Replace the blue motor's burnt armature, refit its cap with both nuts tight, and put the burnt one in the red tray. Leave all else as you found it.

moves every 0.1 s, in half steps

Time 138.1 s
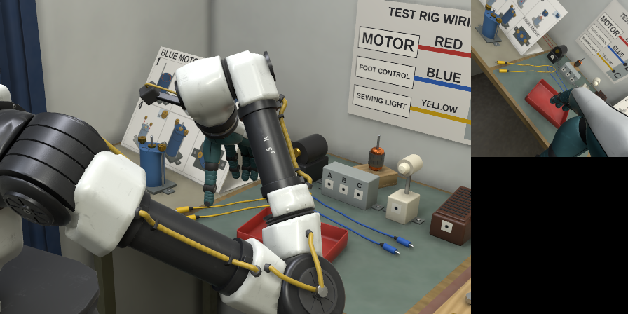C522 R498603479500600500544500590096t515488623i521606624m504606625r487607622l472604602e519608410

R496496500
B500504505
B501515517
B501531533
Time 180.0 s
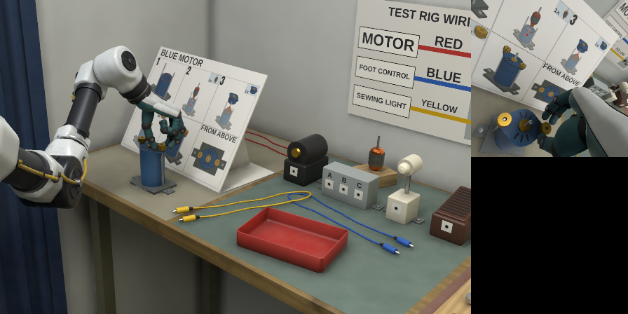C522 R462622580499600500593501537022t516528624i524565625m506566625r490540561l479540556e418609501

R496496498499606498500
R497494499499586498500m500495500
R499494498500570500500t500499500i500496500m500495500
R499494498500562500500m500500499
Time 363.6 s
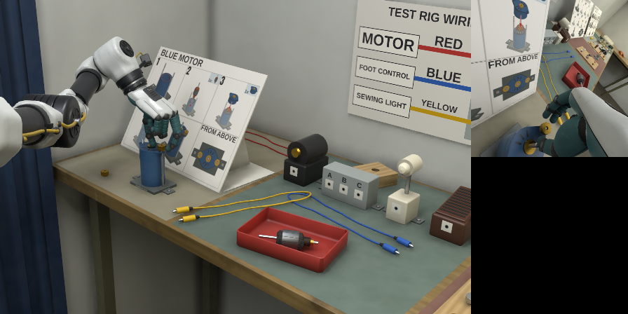C522 R462622580499600500592501460029t515525624i524569626m506569625r490540561l479540556e418586513

R498482497r500500502l500500502
R498466497t500498500i500502500m500502500
R498448497r500500502
R491444501500490500500r500500502l500500502
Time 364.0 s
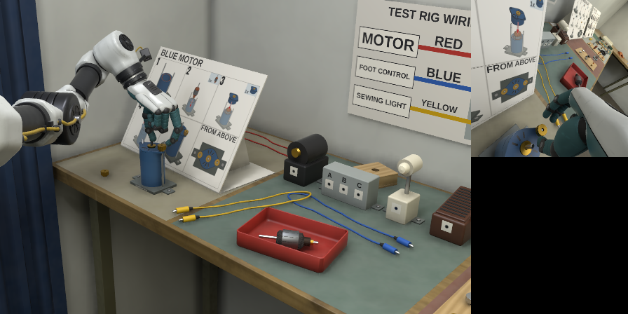C522 R462618580500600500592500460031t515524624i524570626m506570625r491540563l478539557e418584513

R469460511500460500500
R448484522500430500500r500500502
R436496526499410498500
R436496529501406497500
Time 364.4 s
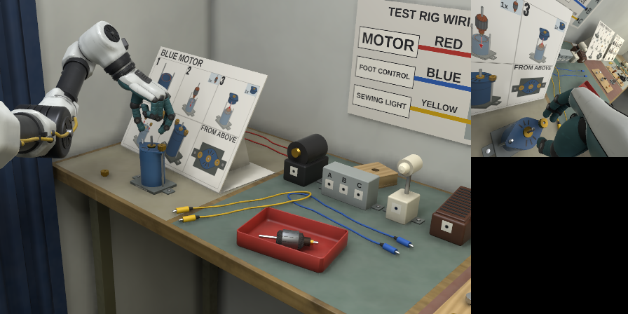C522 R456613583499600500599501488032t515523624i524570626m506571625r491540565l478539559e413593511

R437496528502406499500
R439500527500408500500
R441502526500408500500
R444508527500406500500
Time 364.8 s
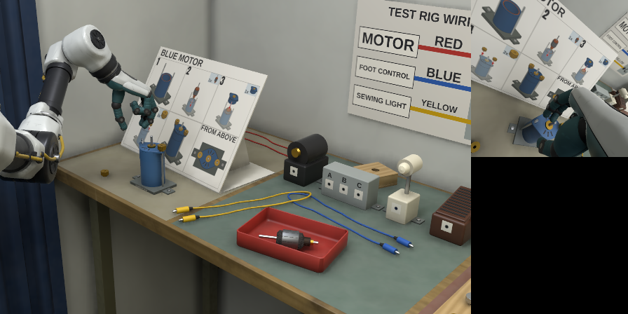C522 R444613589500600500584500554032t515523624i524570626m506571625r491540566l478539559e408602506

R447512525500406500500
R451518522500408500500
R451528522500408500500
R451542522500408500500
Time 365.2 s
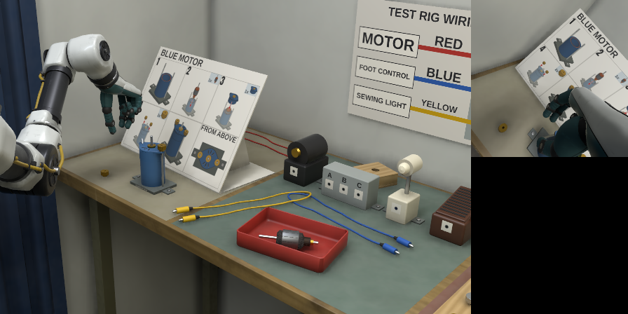C522 R434617594500600499538500593032t515523624i524570626m506571625r491540566l478539559e409607504

R452560521500406500500
R456580519501406502500
R463598515501408502500
R471596510501418502500
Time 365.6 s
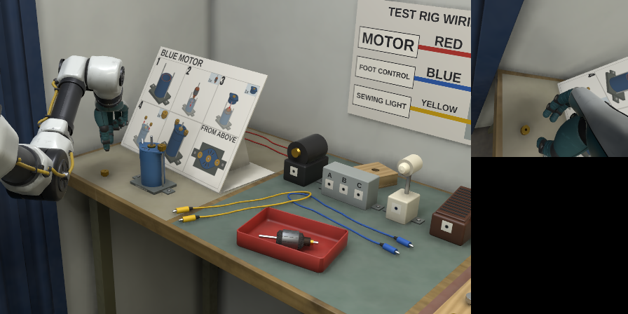C522 R426631598500600500478500598032t515523624i524570626m506571625r491540566l478539559e414608503

R484560505501450502500
R495522499
hold
hold
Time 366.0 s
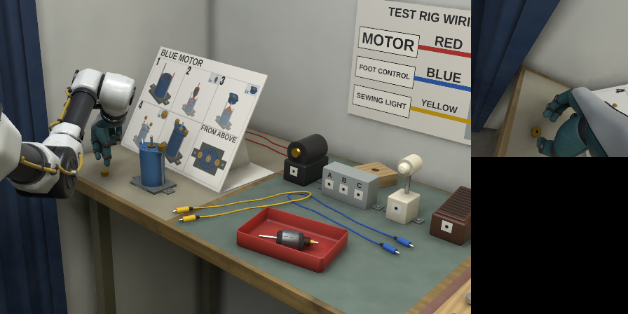C522 R424639599500600500457499590032t515523624i524570626m506571625r491540566l478539559e417607503

hold
hold
hold
R499498498
R499498498
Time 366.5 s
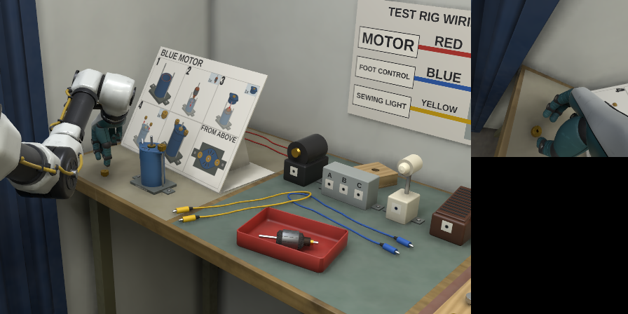C522 R424640599499600500457499590032t515523624i524570626m506571625r491540566l478539559e417607503

hold
hold
R496512498
R496526498
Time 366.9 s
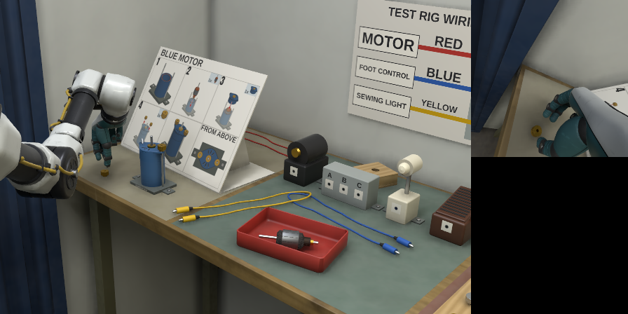C522 R424640599500600500457499590032t515523624i524570626m506571625r491540566l478539559e417607503

R495536496
R496528498
R496522498
R497512499
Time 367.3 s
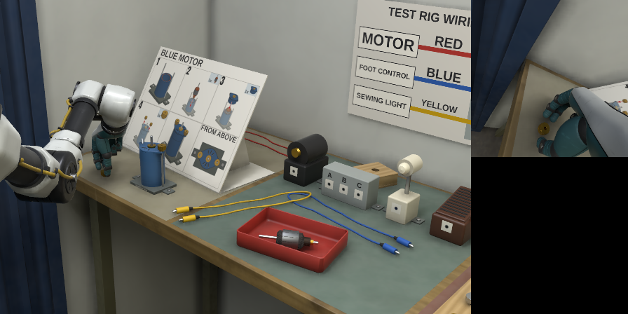C522 R424647599499600500457500590032t515523624i524570626m506571625r491540566l478539559e417609502

hold
hold
hold
Rt500505500i500494500m500495500
hold
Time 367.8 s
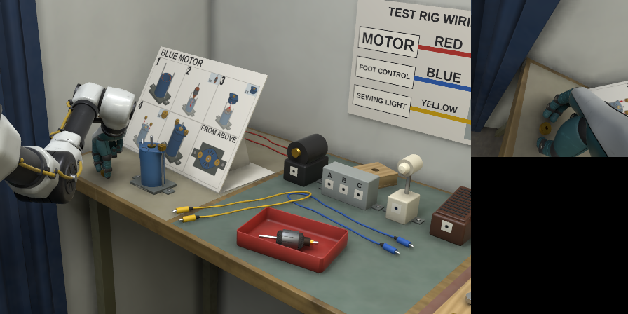C522 R424648599499600500457500590031t515524624i524570626m506570625r491540566l478539559e417609502

Ri500494500m500495500
Rt500504500i500494500m500495500
Rt500504500i500494500m500495500
Rt500504500i500494500m500495500
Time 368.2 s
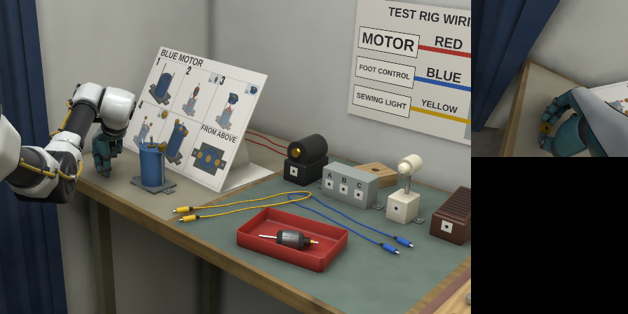C522 R424648599500600500457500590019t515529624i524562626m506564625r491540566l478539559e417609502

Rt500504500i500493500m500495500
Rt500499500i500498499m500495500
Rm500497500
Rt501508498i499495498m500498498r499500499
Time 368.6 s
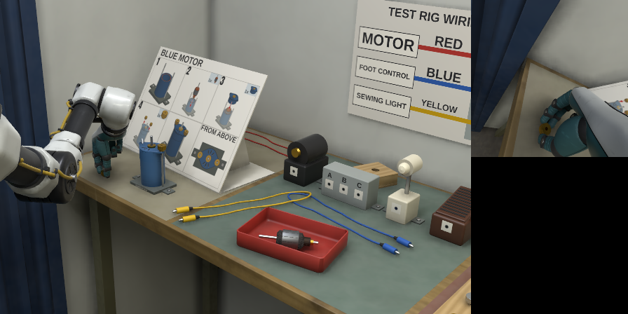C522 R424648599500600500457500590015t514528625i524558625m506558626r491540566l478539559e417609502

Rt502516495i499493498m500497497r500500497l501500498
Rt502516496
Rt501513496i499493498m499495498r500500497l501501497
Rt501512497i498492498r500500497
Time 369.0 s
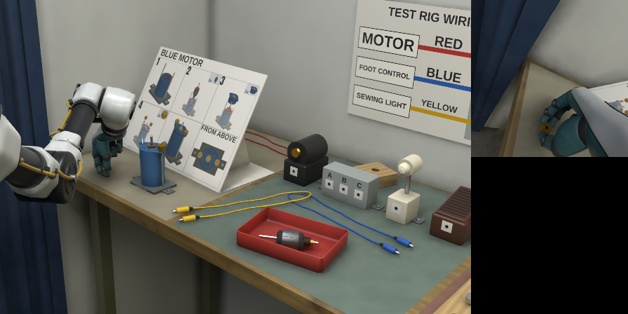C522 R424648599500600500457500590012t515532624i525558626m507560625r490540563l479540557e417609502

Rr500500497l500500498
Rt502512497i498492497r500500497l500500498
hold
Rt502513496r500501497l500501498
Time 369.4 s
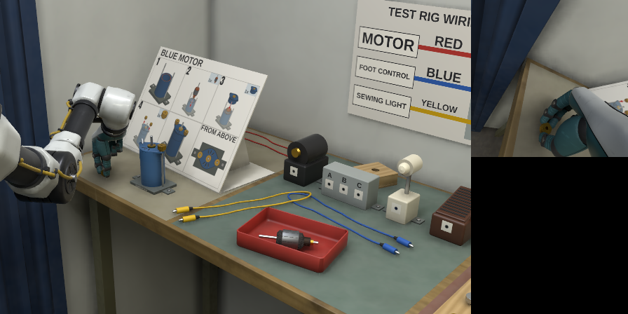C522 R424648599499600500457500590011t514531624i524557626m506559625r490540560l479540554e417609502

Rt502514496l500501498
Rl500501498
Rr499501498l500501498
Rt502515495i498492497
Ri498491497m500494497r499501499
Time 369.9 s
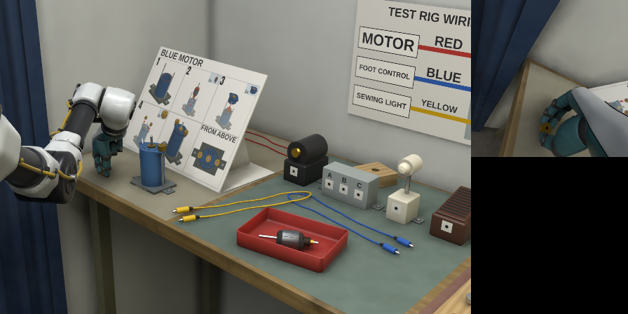C522 R424648599500600500457500590011t514531624i524557626m506559625r490541557l478542552e417609502

Rr500502499
hold
R498494497
R498484497
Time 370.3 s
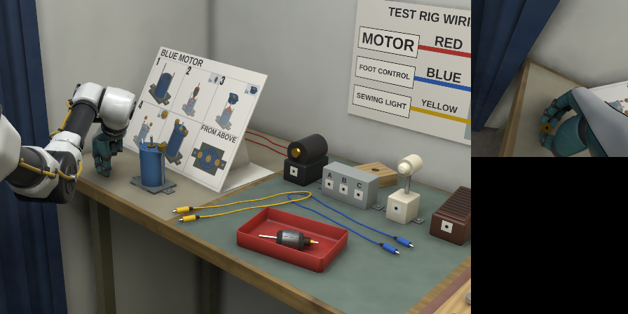C522 R424648599500600500457500590011t514532624i524557626m506559625r490543556l478542551e417609502

R498472497
R497454499
R499438498
R505418497
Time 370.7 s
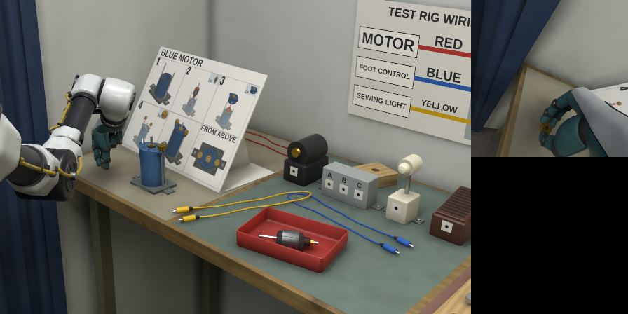C522 R424642599500600500457499590011t514532624i524557626m506559625r490543556l478542551e417608503

R515402494
R527394491
R541396487
R560414480
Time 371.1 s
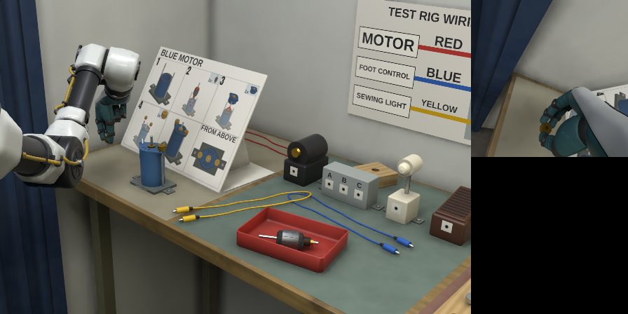C522 R429623598500600501457499590011t514532624i524557626m506559625r490543556l478542551e420602506

R579432476
R593456473
R593474473
R564504478
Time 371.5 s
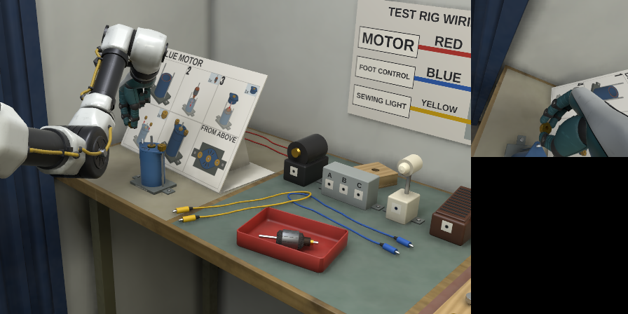C522 R445613593500600500457499590011t514532624i524557626m506559625r490543556l478542551e432598505

R526522489
R501522497
R496508500499500498500
hold
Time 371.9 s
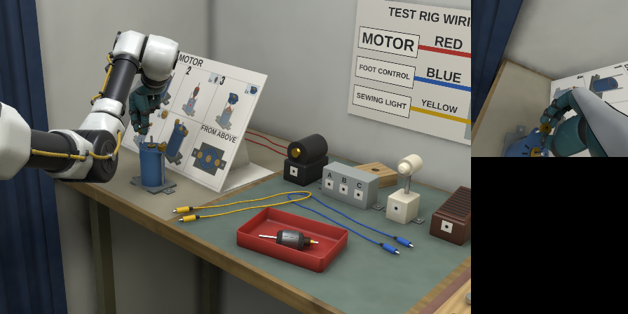C522 R449617592500600500457500590011t514532624i524557626m506559625r490543556l478542551e434600504

hold
hold
R498504497
R497512495
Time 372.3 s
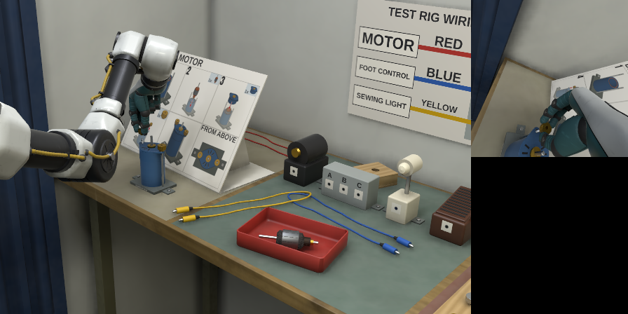C522 R449618592500600500457500590011t514532624i524557626m506559625r490543556l478542551e434600504

R497516495
R498516497
R499514498
R499514498t503516495i498490496m500494498
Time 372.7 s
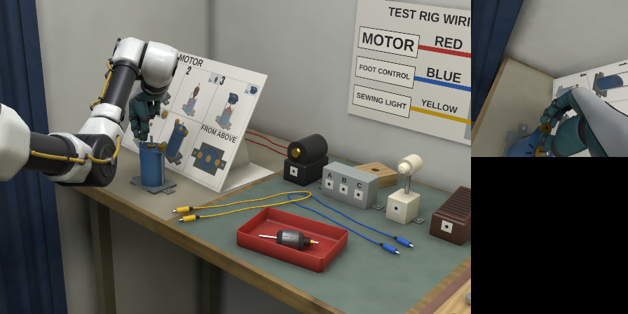C522 R449621592500600500457500590011t514532624i524558626m506559625r490543556l478542551e434601503

Rt503517495i497489496
hold
Rm500493497
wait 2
R498498497500546500500
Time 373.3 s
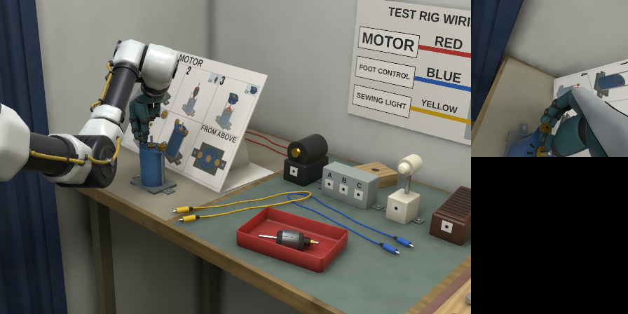C522 R449622592500600500457500590011t514532624i524558626m507559625r490543556l478542551e434602503

R498498497500592500500t503515495m499493497
R498500497500624500500
R498498497499628498500
R498498497499628498500
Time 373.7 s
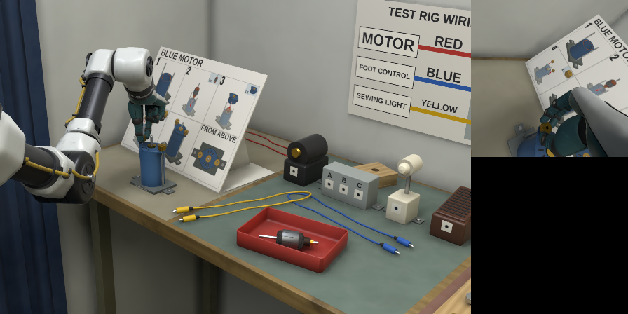C522 R449622592499600500523500597011t515532624i524558626m506559625r490543556l478542551e423609501

R499498498499628498500t502514496i498489496m500494498
R499498498499628498500
R498498497499624498500t502514496
R498498497501604497500
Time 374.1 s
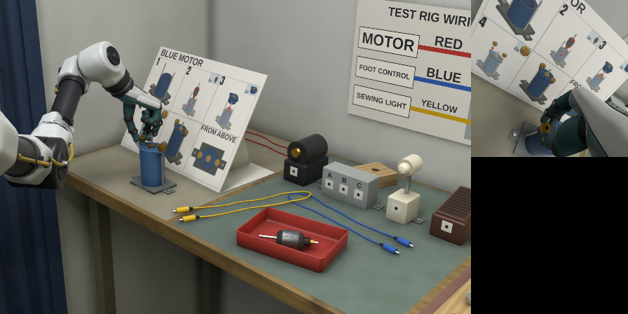C522 R449622592499600500581501559011t515532624i524558626m506559625r490543556l478542551e412602506

R498498497501578497500
R498498497499560498500
R496498498500554500500
R498498497500548500500
